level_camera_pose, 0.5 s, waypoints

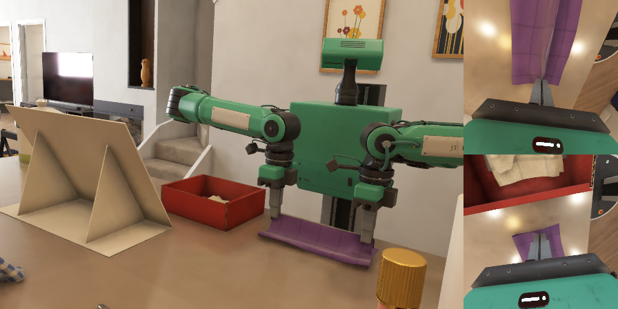R 124 320 899, 0 100 0, 58 0 81, 2. L 309 320 774, 0 100 0, 59 1 81, 2. Base. Camera 1286, 1 20 98, 100 -6 0
R531580475500600500558500581002 L577580444500600500559501581002 B500500500

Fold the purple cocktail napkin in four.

R533585477501600500558500581000 L579585446500600500559500581000
